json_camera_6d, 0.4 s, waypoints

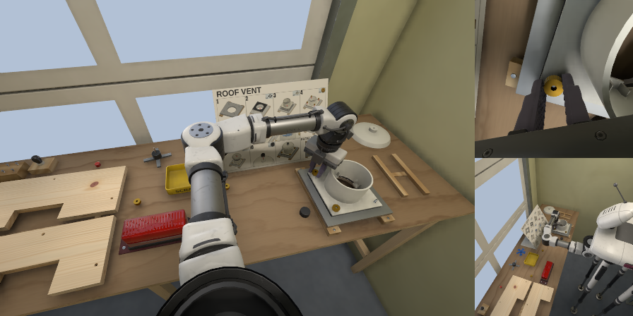R 269 46 702, 0 69 73, 69 53 -50, 20. Base. Camera 606, 0 -68 -73
{"arm": {"position": [0.269, 0.046, 0.702], "rotation": [0.726, -0.498, 0.473, 0.687, 0.530, -0.497], "gripper": 0.020}, "base": [0.000, 0.000, 0.000]}

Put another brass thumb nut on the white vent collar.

{"arm": {"position": [0.269, 0.045, 0.702], "rotation": [0.505, -0.623, 0.597, 0.863, 0.366, -0.347], "gripper": 0.035}, "base": [0.000, 0.000, 0.000]}
